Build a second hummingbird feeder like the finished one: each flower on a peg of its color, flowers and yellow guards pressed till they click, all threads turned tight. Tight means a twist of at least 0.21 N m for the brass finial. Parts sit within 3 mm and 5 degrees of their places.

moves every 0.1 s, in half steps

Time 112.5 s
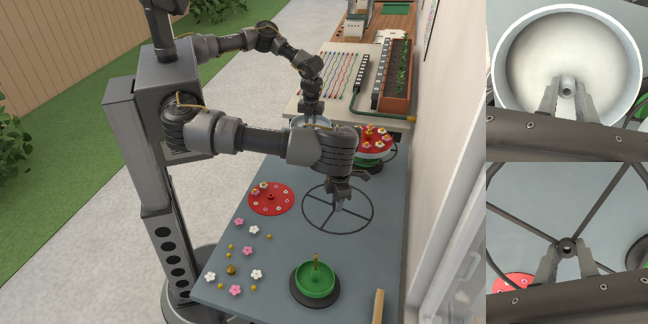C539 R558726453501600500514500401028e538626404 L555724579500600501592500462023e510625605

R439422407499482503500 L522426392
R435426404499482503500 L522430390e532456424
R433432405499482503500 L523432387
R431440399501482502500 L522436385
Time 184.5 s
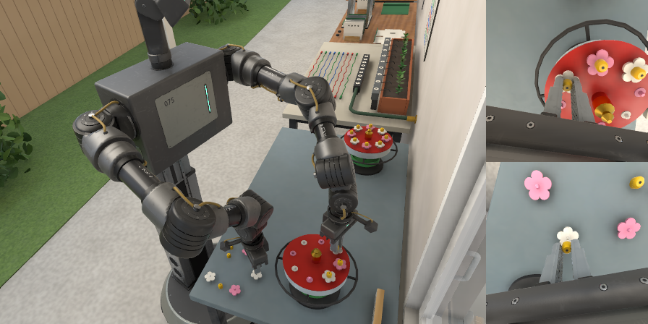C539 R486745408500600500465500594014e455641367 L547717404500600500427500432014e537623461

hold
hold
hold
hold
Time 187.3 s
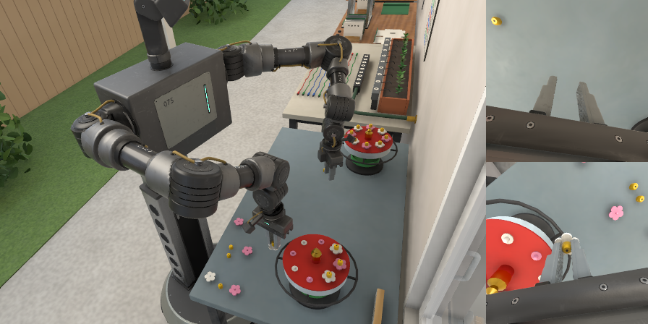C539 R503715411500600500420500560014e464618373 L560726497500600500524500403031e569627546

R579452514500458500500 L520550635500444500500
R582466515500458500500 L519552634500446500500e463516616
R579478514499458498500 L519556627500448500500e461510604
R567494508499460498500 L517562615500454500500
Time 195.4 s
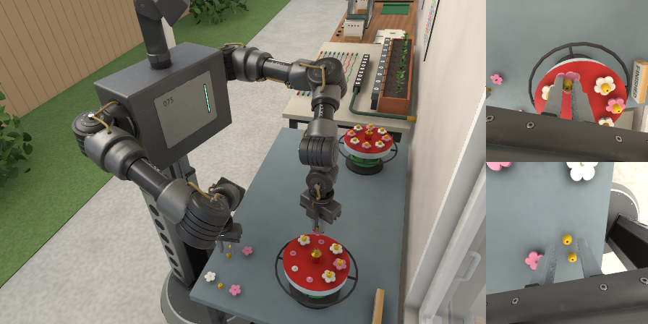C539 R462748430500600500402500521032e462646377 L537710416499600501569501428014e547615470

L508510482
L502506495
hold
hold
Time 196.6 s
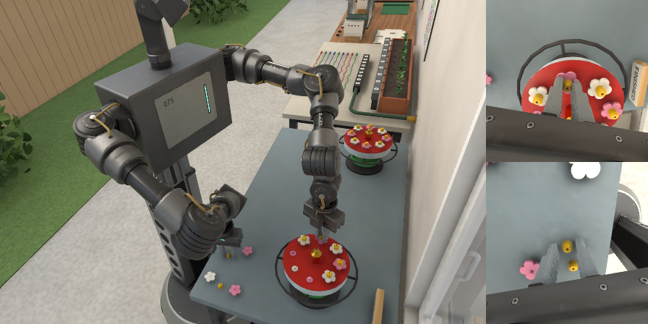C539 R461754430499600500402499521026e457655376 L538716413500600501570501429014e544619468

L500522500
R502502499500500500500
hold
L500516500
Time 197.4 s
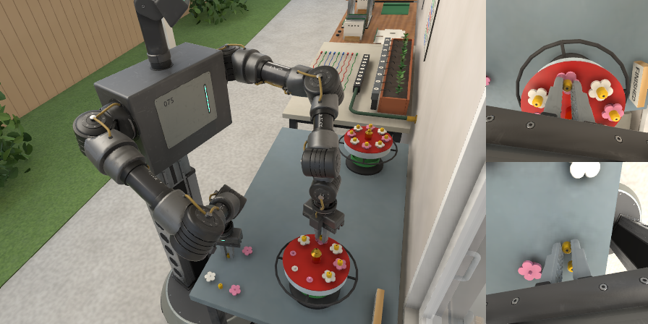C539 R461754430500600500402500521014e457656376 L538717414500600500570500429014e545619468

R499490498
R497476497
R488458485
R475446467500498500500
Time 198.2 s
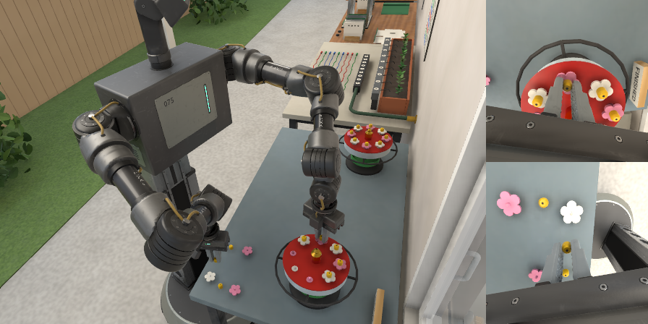C539 R451741415500600500402500519014e446644360 L538717414500600500570500429014e545619468

R466520455e436510459
R484522478500498500500e457522482
R494516496e479522495
hold
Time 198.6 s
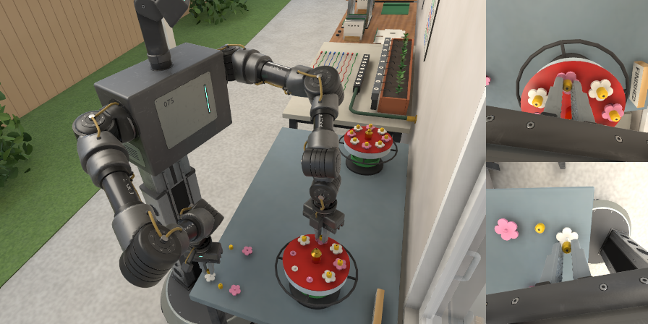C539 R447745409500600500402500518014e437647355 L538717414500600500570500429014e545619468

hold
hold
hold
R500514500 L500494500500500500512
R500526500
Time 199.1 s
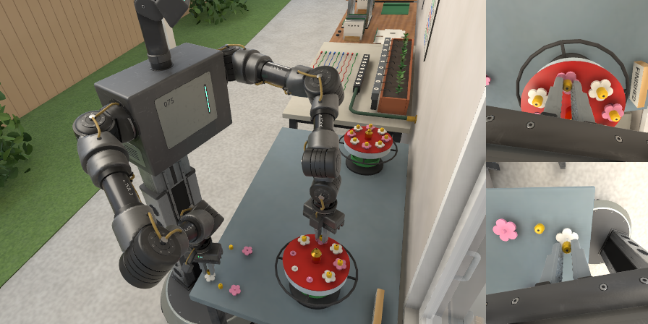C539 R447747409500600500402500518014e436648355 L538717414500600500570500429014e545619468

R500528500
R498522501
R498522501 L499500503
R500524500
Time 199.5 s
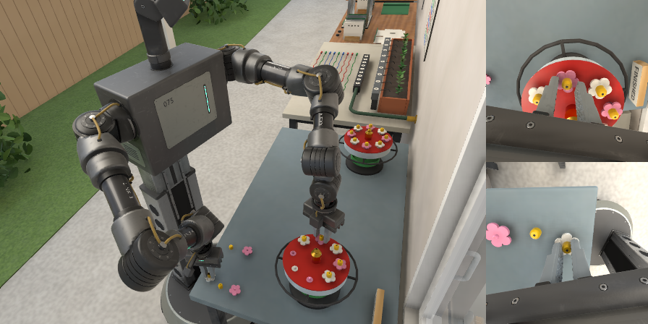C539 R446751409500600500402500518014e434652355 L538716413500600500570500429026e545619468

R500522500 L501490502
R500518500 L499478503
R499510498 L489464510
R499500498 L473464525
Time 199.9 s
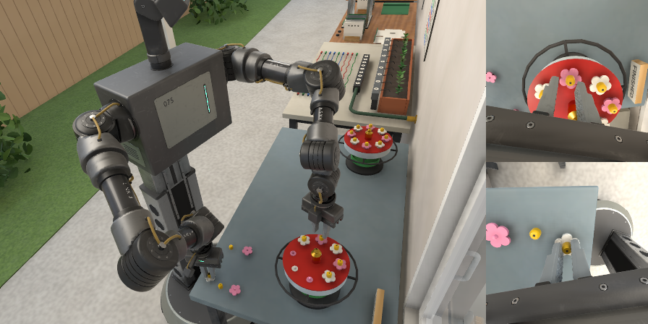C539 R446751409500600501402500518014e434652355 L536711415500600500570500429026e546616469

R502486499 L445484548
R506468498 L420512566e519506523
R526440495 L402534570e510520509
R551418488 L395544562500500500503
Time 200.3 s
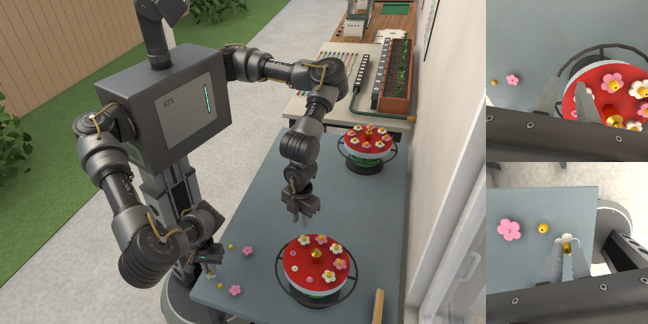C539 R450743408501600500402501518014e436647355 L521713427500600500570500429026e549616473

R582410481 L393548550
R603414473 L390554542501500502503
R616420468501502502500e543410514 L390554532
R619426469 L389554523
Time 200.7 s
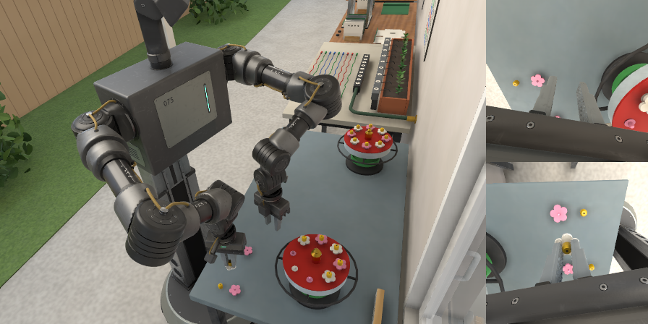C539 R467729404500600500402500519014e444630356 L502723434500600500570500429031e544626468

R623432470 L385556518e433556444
R625434469499502498500 L386558514
R626442467 L389562511
R628448466 L393564509
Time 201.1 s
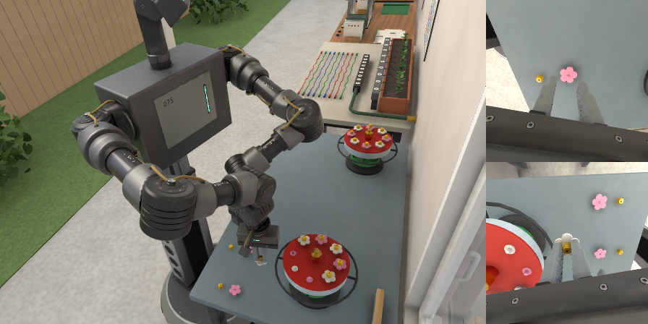C539 R494714397500600501402500520014e452618361 L477736437500600500570500429031e530638457

R622460468 L406562511500500500500
R611472472 L425558510
R580492481e542494544 L454546508
R549508488497502499500e529500532 L474534505
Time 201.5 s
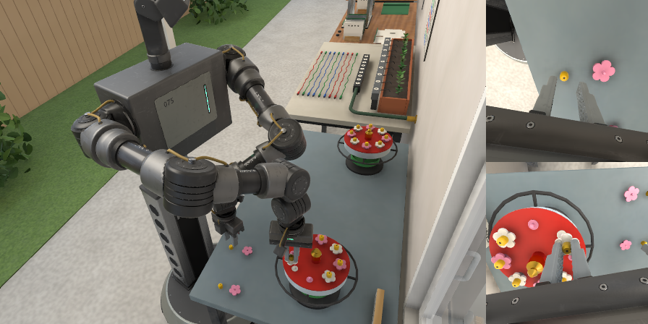C539 R514710392500600501402500520014e462615371 L464746439500600500570500429031e517650452

R519512493e514506514 L490516502e489508498
hold
hold
R498502501
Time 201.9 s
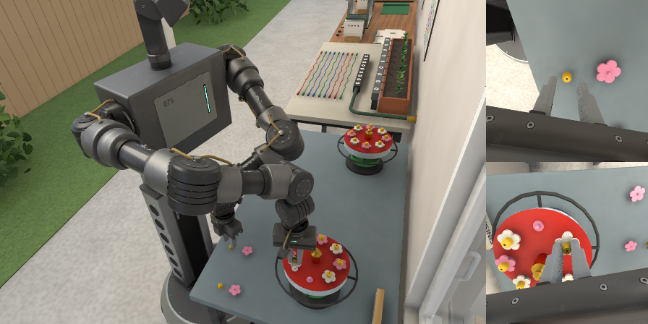C539 R515711391500600500402500521014e463616373 L463748439500600500570500429031e515651452

hold
hold
hold
hold
R500510500500498500500 L500512500
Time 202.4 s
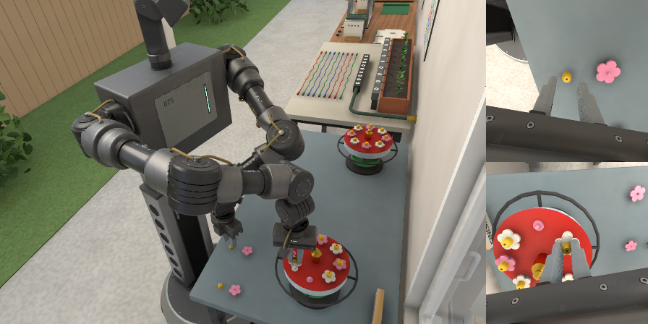C539 R515711391500600500402500521014e463616373 L463748439500600500570500429031e516651452

R500520500 L501522502500500500495e500528511
R498524501 L501532502e499536515
R498520501 L501532502e500540517
R498524501 L501524502e499534515
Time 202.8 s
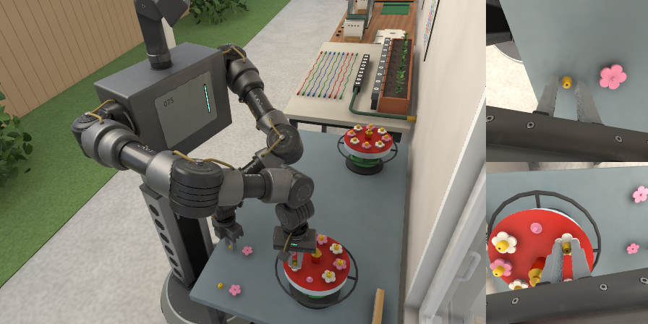C539 R515715391500600500402500520014e464618373 L463753439500600500570500429026e515656455

R500528500500498500500 Le500526513
R500522500
hold
hold
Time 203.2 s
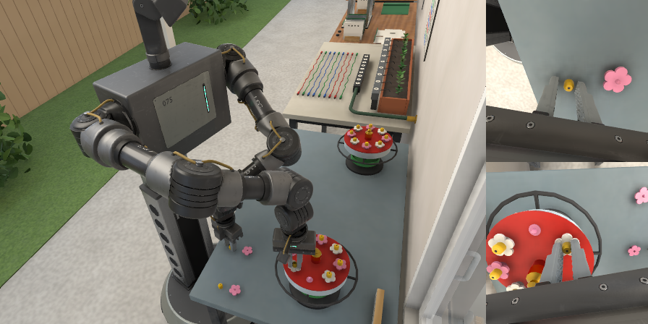C539 R515717391501600499402501519014e464620373 L463754439500600500570500429026e516660456

L505502496500500500474
hold
hold
L502500499
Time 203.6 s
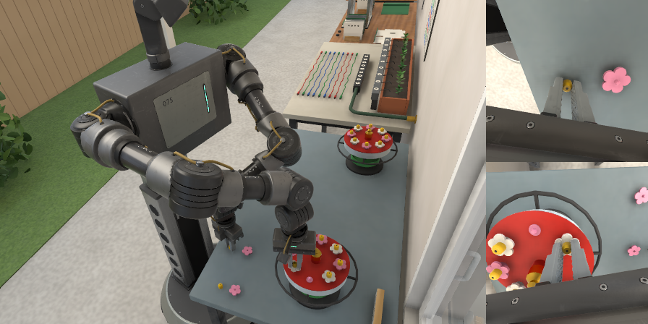C539 R515717391500600499402501519014e464620373 L463754439500600500570500429014e516660456

R500518500
R500508500
R500496500
R500494500
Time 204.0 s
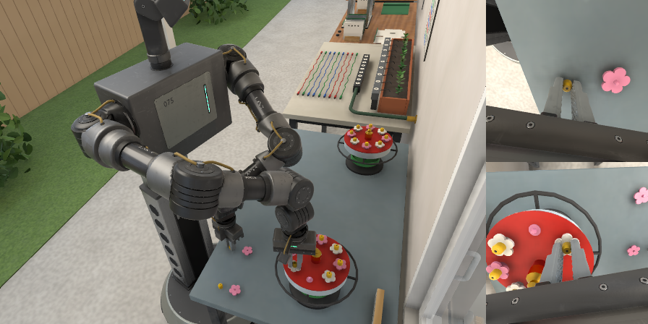C539 R515717391500600500402500519014e464619373 L463754439500600500570500429014e516660456

L500498500
L498486501
L502470499
L520448491
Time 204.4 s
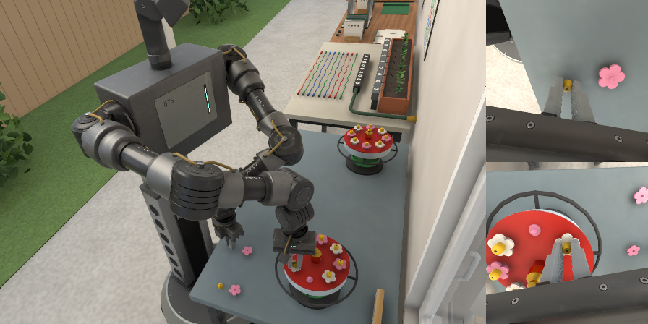C539 R515717391500600500402500519014e464619373 L464751439500600500570500429014e516658456

L543438482
L566448472502502499500
L574476469
L556504478500502500500
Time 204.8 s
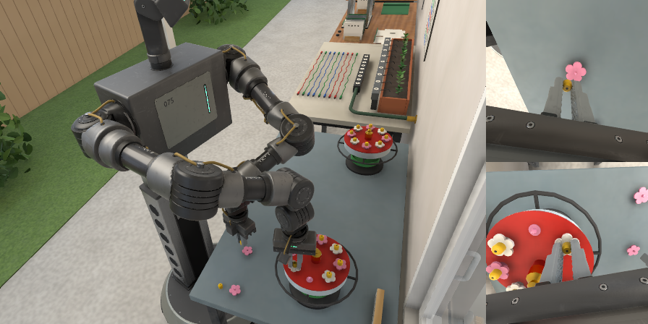C539 R515717391500600500402500519014e464619373 L475742434500600501570500428014e525650457

L528520490
L506520498
hold
hold
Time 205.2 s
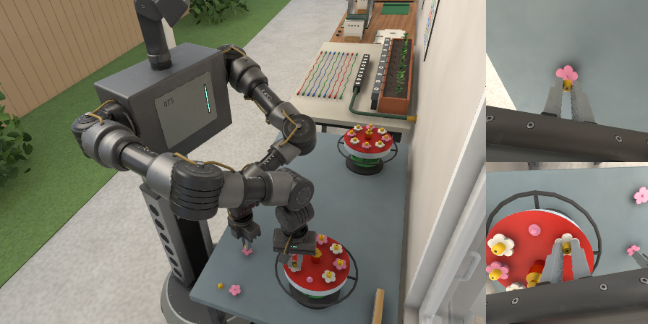C539 R515717391500600500402500519014e464619373 L478745433500600500569500428014e526651459

hold
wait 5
R500494500500500500512 L499512503
L499524504
L499526504
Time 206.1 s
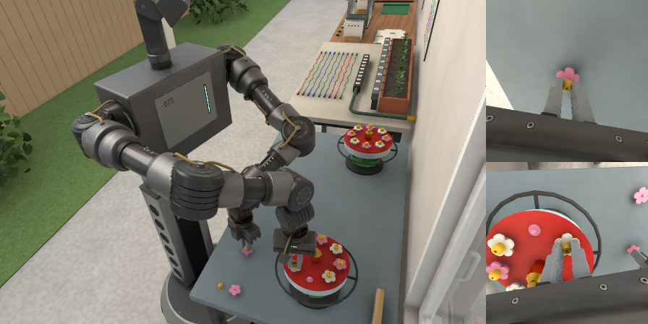C539 R515716391500600500402500519021e464619373 L478748433500600500569500428014e526653459

L501520502
L500522500
R498500501 L500526500
R500488500 L500520500
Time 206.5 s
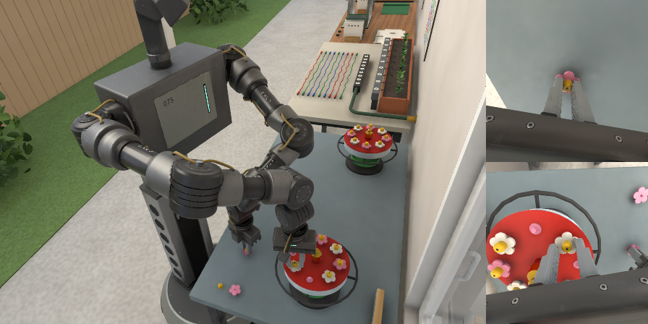C539 R515715391500600500402500519026e464619373 L478751433500600500569500428014e525655460

R497474499 L500516500
R478464493500496500500 L500510500
R450468486500490500500 L500502500
R415498482500480500500
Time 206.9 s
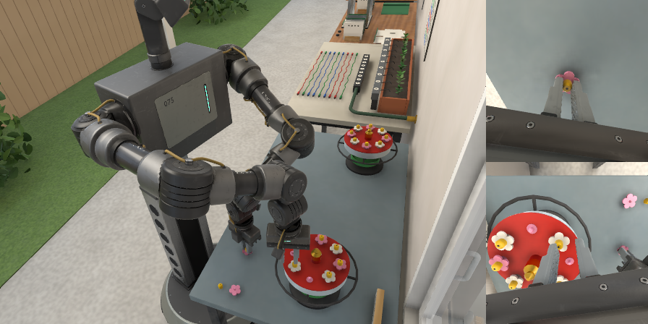C539 R509709390500600499401500515026e460614369 L478751433500600500569500428014e525655460

R387532482500472500503e428504432 L500502500
R375558490501468502500e431522438
R379566500503466501506e434534447 L500498500
R385572512501466502500e444546459 L500488500e502484495
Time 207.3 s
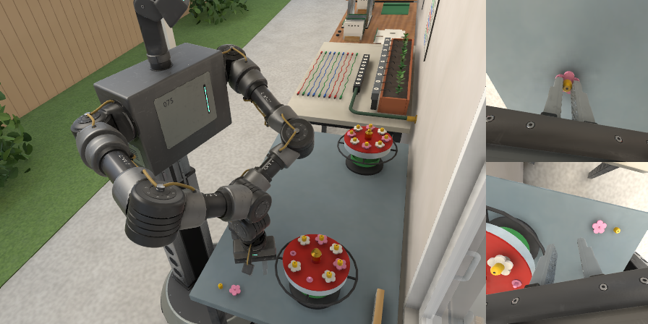C539 R485721388500600500400500493032e447618357 L478751433500600500569500428014e525655460

R386578520500466500500e452552468 L504472499500502500500
R390580532500468500500 L514444491500504500500
R396582542500468500500 L527420480500506500500
R411580547501468502500 L546406464500510500500
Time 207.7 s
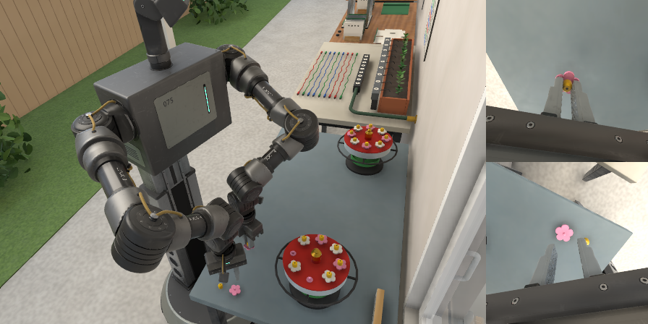C539 R464736395500600500404500470032e439630352 L481739430500600499567499426014e528647459

R428574543500470500500e482580504 L563404451501512502500e530402495
R454560532500480500500e478574504 L577406442502514499500e526390497
R475540518500488500500e482554504 L583412436500514500500e520400501
R490520508 L584420433500514500500e516422503
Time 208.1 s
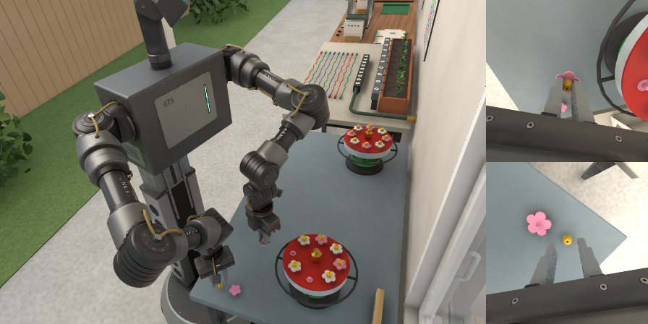C539 R456747400500600500409500458032e435643353 L496721419500600500560500420014e534627458

L588428432500512500500e511434502
L585442435500512500500
L579458441500512500500
L555484459500510500500
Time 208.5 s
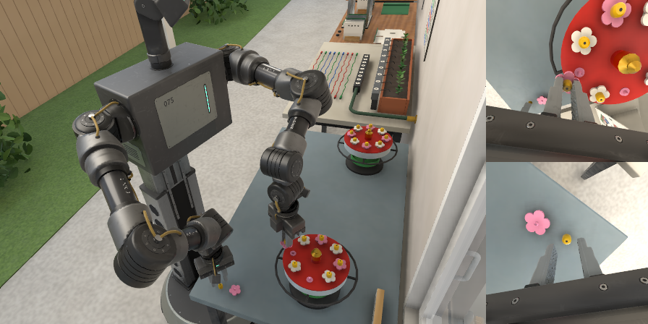C539 R455748401500600500409500458032e435644353 L513710407499600501553501415014e534617458

L532504476499506498500
L511512490
hold
hold
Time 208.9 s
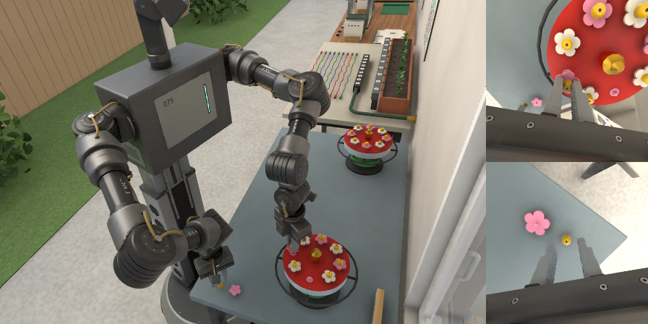C539 R455748401500600500409500458032e435644353 L515712405500600500551500414014e533618457

hold
R500512500 L501508502498498501500
R500524500500500500494 L501516502498496501500
R501532502 L501520502500496500500
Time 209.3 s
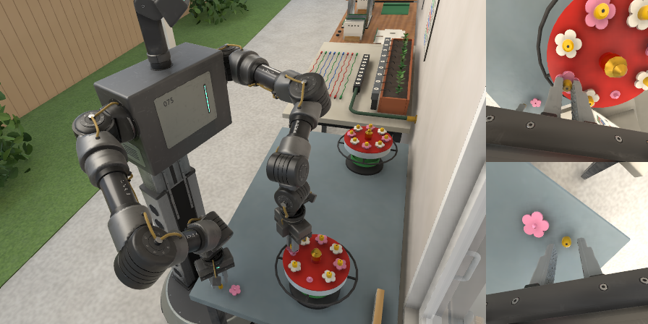C539 R455750401500600500409500458032e435646354 L515714405500600500553500415014e533619458

R501532502 L500518500
R500524500 L500524500
R500512500 L500528500
L501522502
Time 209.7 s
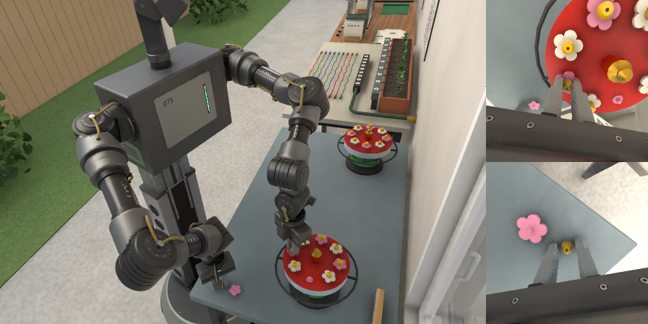C539 R455754401500600500409500458026e434650355 L515717405500600500553500415014e533621457

hold
hold
R503502497500500500474
R501500497
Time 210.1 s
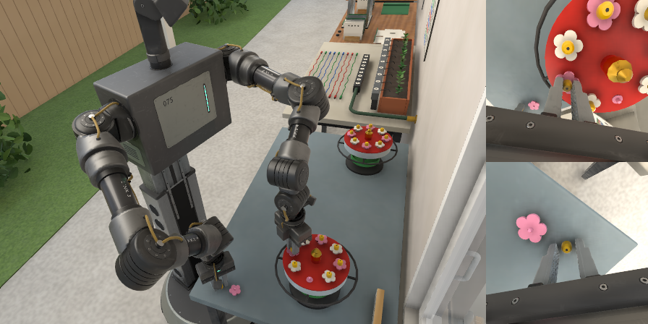C539 R455755401500600500409500458026e434650355 L515717405500600500553499415014e533621457

hold
hold
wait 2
L499512503
L501502502
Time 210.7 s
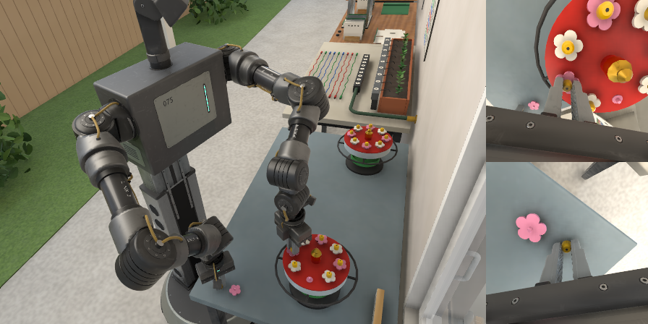C539 R455754401500600500409500458014e434650355 L515717405501600499553499415014e533621457

L500496500
L498494501
R501492502
R501478502
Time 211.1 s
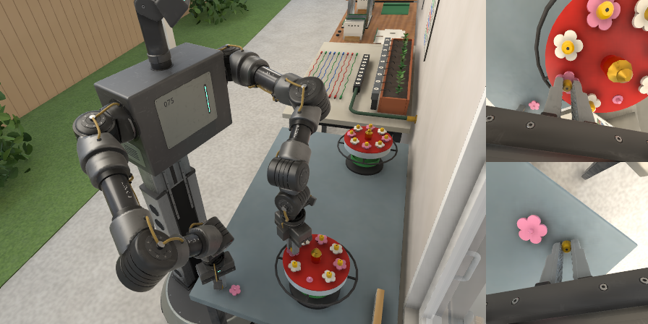C539 R456754401500600500409500458014e434649354 L515717405500600500553500415014e533621457

R506454498
R516428492500502500500
R539430484500504500500
R561462475501504502500
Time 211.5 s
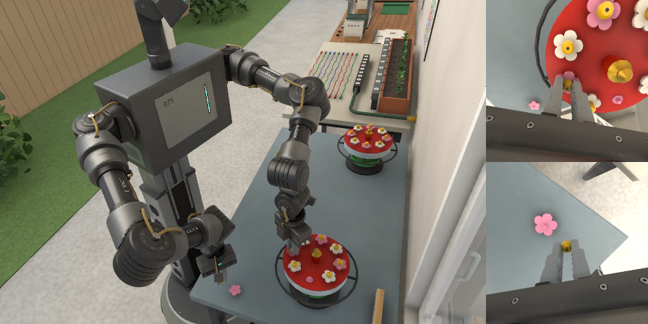C539 R459743399501600500409501459014e436641353 L515717405500600500553500415014e533621457

R561500475501504502500e525484510
R539522484
R514524493499502498500
R500516500
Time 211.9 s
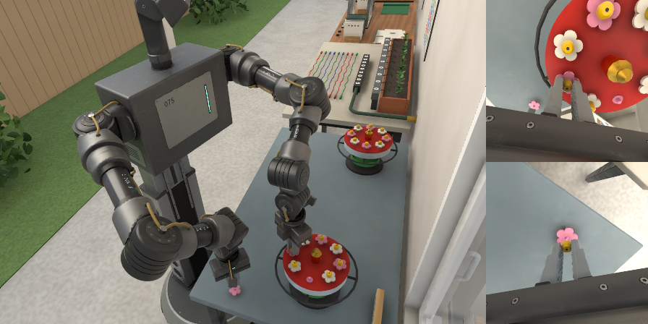C539 R468745396499600500408500461014e439640354 L515717405500600500553500415014e533621457

hold
R498500501
hold
hold
hold
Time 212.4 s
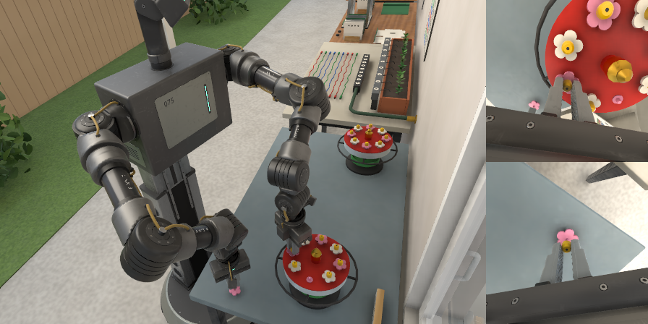C539 R468745395500600500408500461014e439640354 L515717405500600500553500415014e533621457

R497514503 L499494503500500500512
R498526505
R498528505
R501520502 L501498502
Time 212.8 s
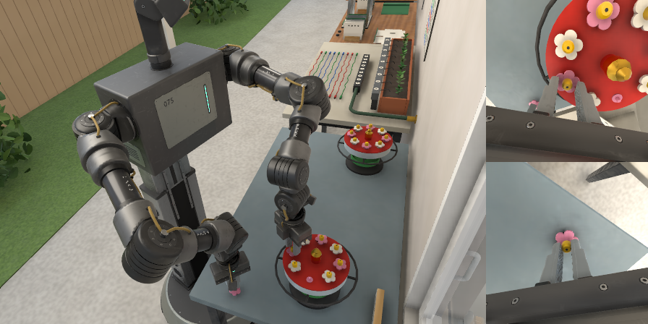C539 R468749396500600500408500461014e439643355 L515716405500600500553500415026e533621457

R500522500
R500526500 L500500500
R500520500 L500488500
L502474506
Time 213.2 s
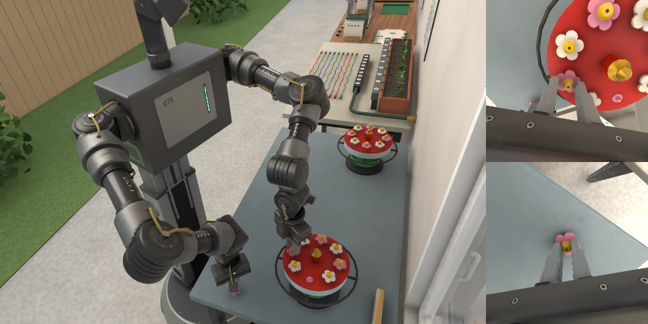C539 R468751396500600500408500461014e439645356 L515715405500600500553500415026e533620457

R498510501 L515466535
R500500500 L525468570e563464556
R500488500 L537472601
R501472497 L540474622501500502506
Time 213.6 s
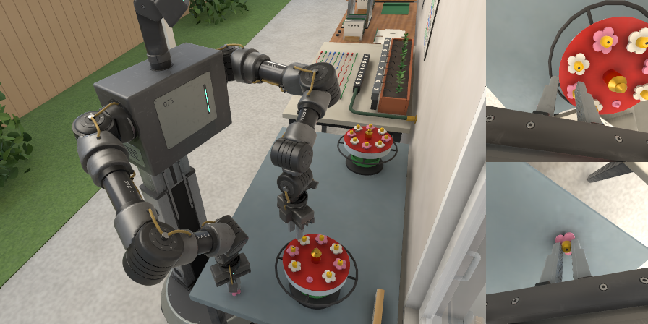C539 R468751396500600500408500461014e439645355 L518709414500600500553500415026e543614467

R514446486500502500500 L542478632
R530424470500504500500 L541482634500500500517
R552414451500508500500e509422490 L540486632e563480609
R569414439501512502500 L542486632503500501512
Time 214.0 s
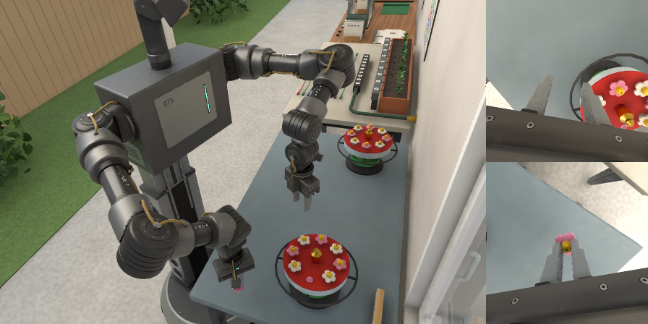C539 R473738391500600500407500464014e439634353 L527705442501600499553499415043e559611488

R586418439501514502500 L542488632
R595422446500514500500 L544490633503500501505
R606426459498514501500 L542490634
R611430472498514501500 L542490634e525490638
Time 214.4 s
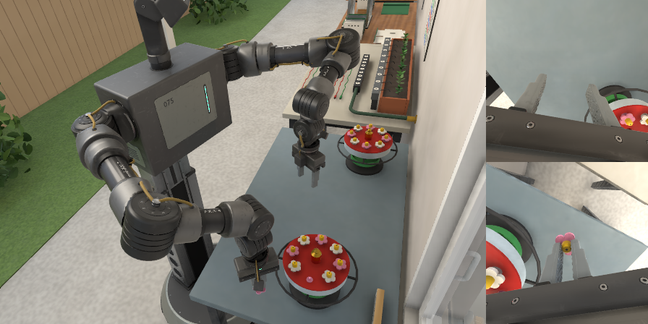C539 R491722380500600501404500473014e445622356 L535703468500600500553500415060e568609513

R617438489500512500500 L542492632e517492645
R618444502499512498500 L540492628e505498647
R614458514499512498500 L538492620e496504646
R598476524497512499500 L531494604e487506626
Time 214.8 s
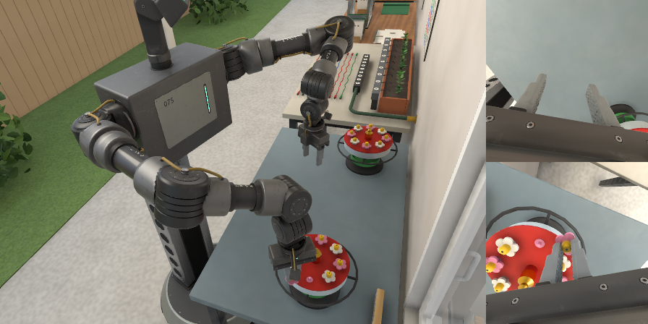C539 R514711379500600501402500481014e459617368 L543701493500600500553500415060e569608542

R571494521499510498500 L524496577
R541510513 L513498548
R515512501 L506498521
R503508497500500500500
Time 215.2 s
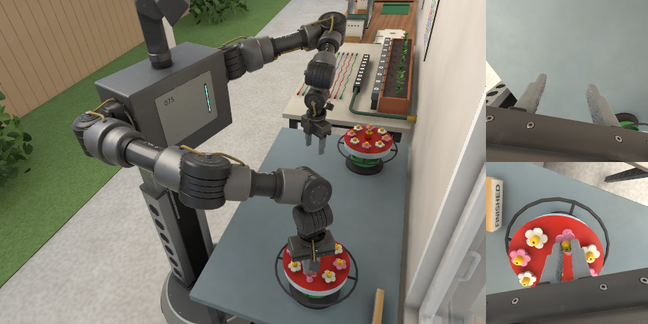C539 R525711383500600500401500486014e467619378 L547700505500600500553500415060e566609557

hold
hold
hold
hold
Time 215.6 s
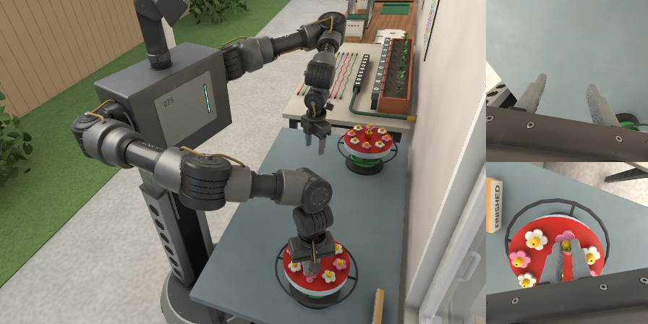C539 R525711382500600500401500486014e468619378 L547700504500600500553500415060e566609557

hold
L501498497
hold
hold
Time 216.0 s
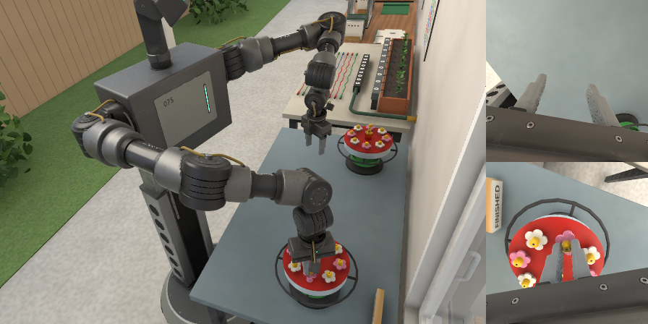C539 R524711382500600500401500486014e468619378 L547700504500600500553500415060e566609557

hold
R498510501
R497518499
R497522499500498500500
